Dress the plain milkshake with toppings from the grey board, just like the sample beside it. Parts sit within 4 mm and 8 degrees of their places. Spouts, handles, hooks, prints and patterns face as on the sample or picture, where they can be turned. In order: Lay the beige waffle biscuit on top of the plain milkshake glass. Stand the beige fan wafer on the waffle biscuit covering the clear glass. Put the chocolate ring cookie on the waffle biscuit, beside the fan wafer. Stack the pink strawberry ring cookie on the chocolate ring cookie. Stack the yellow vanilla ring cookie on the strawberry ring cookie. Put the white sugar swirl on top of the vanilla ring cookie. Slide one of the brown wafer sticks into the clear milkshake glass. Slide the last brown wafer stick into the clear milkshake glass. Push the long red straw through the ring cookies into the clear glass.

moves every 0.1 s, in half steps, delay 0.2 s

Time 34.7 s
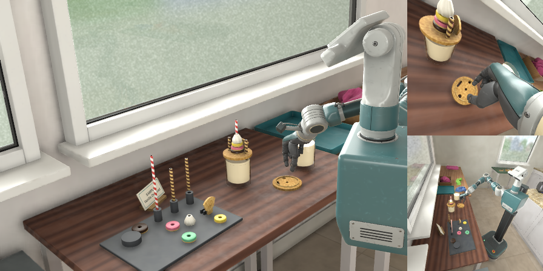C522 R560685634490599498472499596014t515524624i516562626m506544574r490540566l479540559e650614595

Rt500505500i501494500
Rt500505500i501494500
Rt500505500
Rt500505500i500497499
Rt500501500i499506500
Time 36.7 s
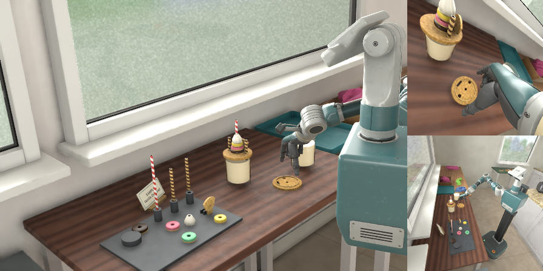C522 R559686634495600500470498595070t515490624i515604624m506544575r490540566l479540559e647614597

R478530496522476456500
R479530495522476456500
R481530493521478457500
R483524493518480463500
R488518495514484474500
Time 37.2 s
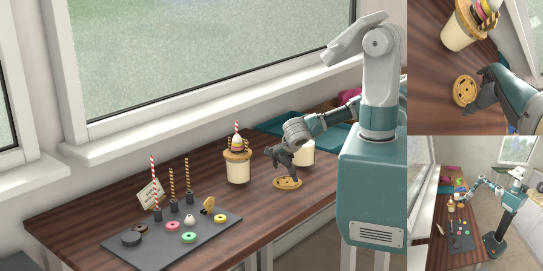C522 R556692634524595517453496588069t515490624i515604624m506544575r490540566l479540559e635619605

R495512497509490484500
R497508497506494489500
hold
hold
R500498497500500500500
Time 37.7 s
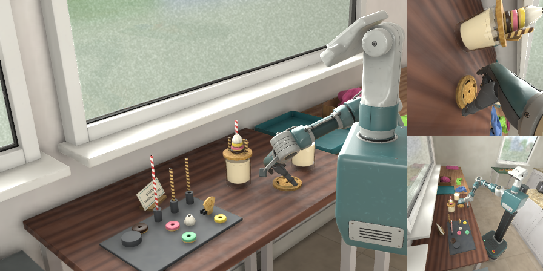C522 R554696634542586531442499581069t515490624i515604624m506544575r490540566l479540559e625624609

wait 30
R503508497
R503516497
R502522496
R500522497
R500518497501500499500
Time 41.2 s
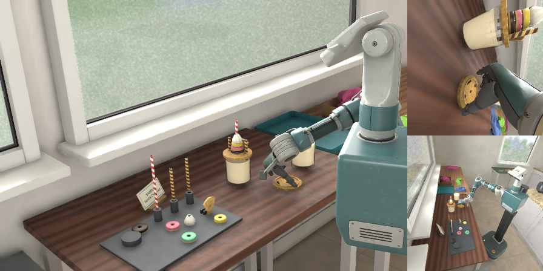C522 R553698634542585531442499581069t515490624i515604624m506544575r490540566l479540559e624625609

R500510497
R502504496
hold
hold
Rt500505501i500494501
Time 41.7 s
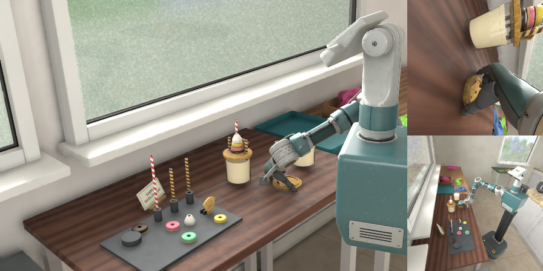C522 R553702634543585532442499581069t515490624i515604624m506544575r490540566l479540559e622626610

Rt500507501i500492501
Ri500493501
Rt500502500i500498500
Rt500503501i500496501m500500498r500500499
Rm500500497r500500498l500500499
Rt500505501i500495501l500500498
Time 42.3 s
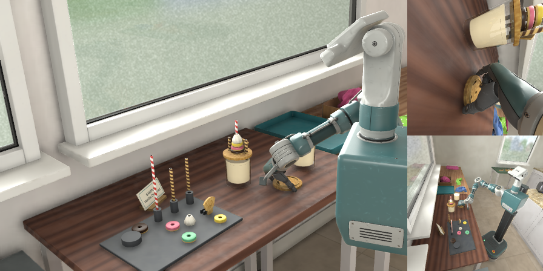C522 R554702634543585532441499581063t515494624i515599625m506544575r490540566l479540559e622626610

Rm500500498r500500498
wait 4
R496496496
R491492490
R480492478
R469494466
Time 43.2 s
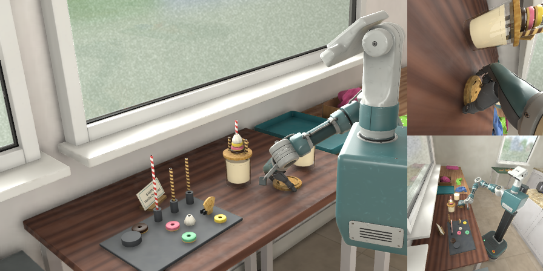C522 R553702634543585532442499581061t515495624i515598625m506544571r490540563l479540557e622626610

R456498454
R449498446
R447498440
R445498439e432522507
R444498440
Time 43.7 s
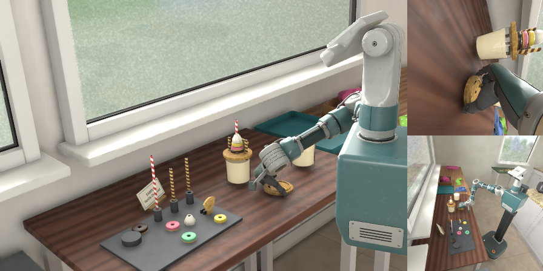C522 R542701623543585532442499581061t515495624i515597625m506544571r490540563l479540557e610632612

R445498442
R455500449
R466500458
R478498472
R487498482
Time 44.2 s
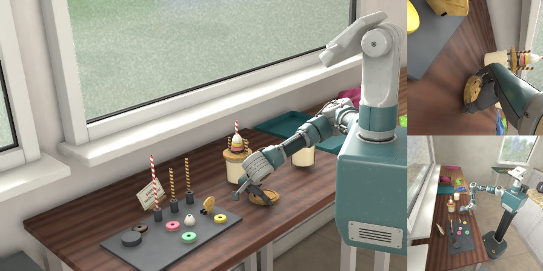C522 R530701610543585532442499581060t515495624i515597625m506544571r490540563l479540557e596637612

R493498493
hold
hold
hold
R504486499
R507474502
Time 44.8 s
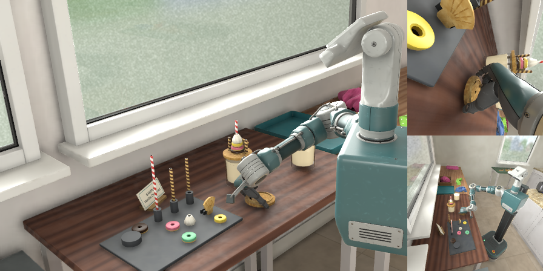C522 R527701608543585532442499581060t515496625i515596625m506544571r490540563l479540557e591639612

R510466505499500501500
R512468505497500503500
R514470506494500511500
R516472509489500518500
R522472513482500524500
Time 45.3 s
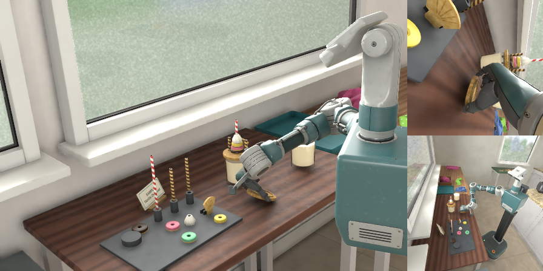C522 R529695609541586530441500581059t515496625i515596625m506544571r490540563l479540557e595636612

R526470517477500531500
R531472520475500533500
R534474520477500534500
R534480520477500534500
R534484523475500535500m500500499r500500499l500500499
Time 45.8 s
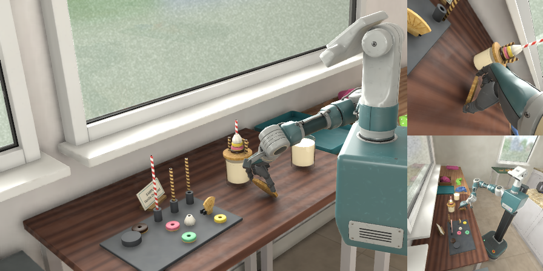C522 R535689613519597515441500581059t515496625i515596625m506544571r490540563l479540557e615628611

R535488525474500534500
R537490523474500534500
R537496523477500534500e579468451
R537500523478500533500
R530500519480500529500
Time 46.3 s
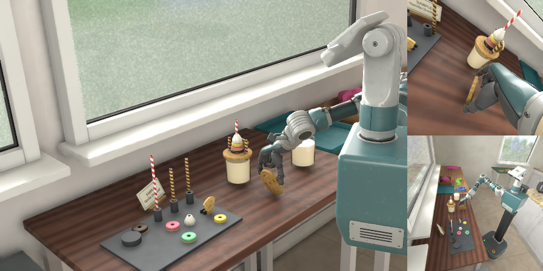C522 R542686618490599493441500581059t515496625i515596625m506544570r490540562l479540556e640616602

R523500514485500522500
R514500509489500515500
R507502505495500510500
hold
hold
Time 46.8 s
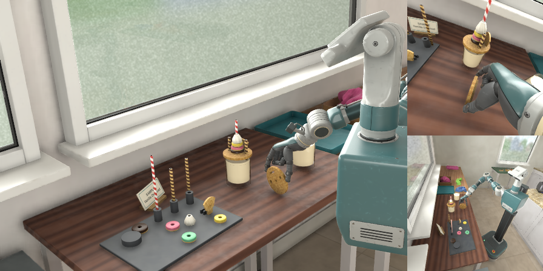C522 R548686622471593479441500581058t515497625i515596625m506544570r490540562l479540556e651611593

R500500497
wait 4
R499502496
hold
hold
hold
R510502505494502505500
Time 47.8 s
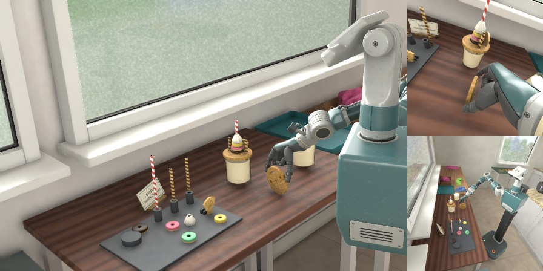C522 R548686622470593480441499581058t515497625i515596626m506544570r490540562l479540556e651611593

R521502511489502512500
R529504517486502518500
R532504517486502520500
R530506519488504519500e511492488
R529508520491506516500
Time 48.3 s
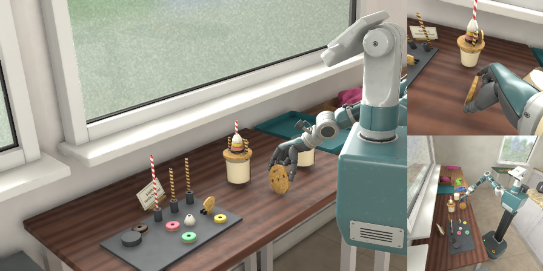C522 R552687625461588473442500582058t515497625i515596625m506544570r490540562l479540556e653608591

R526510517489504518500
R526512514488502519500
R523514511488502516500
R522518510492502512500
R521520511495502507500
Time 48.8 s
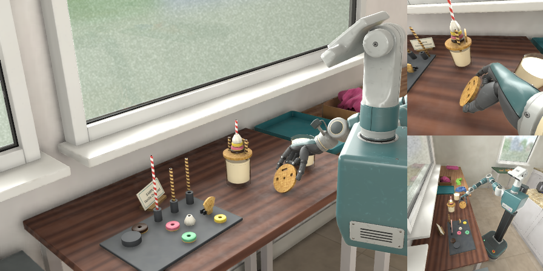C522 R559689630447578466445499584058t515497625i515595626m506544570r490540562l479540556e660616586

R521522511499502501500
R519524510501502499500
R516528509503502495500
R512528508506502492500
R511528506508500488500
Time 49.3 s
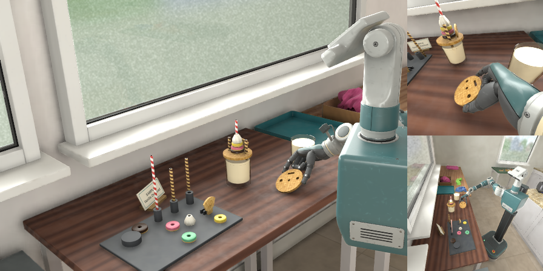C522 R564695633443575465447499585058t515497625i515595626m506544570r490540562l479540556e663627581

R507522502506500489500
R503516500505500490500
R500508500
hold
R500500497
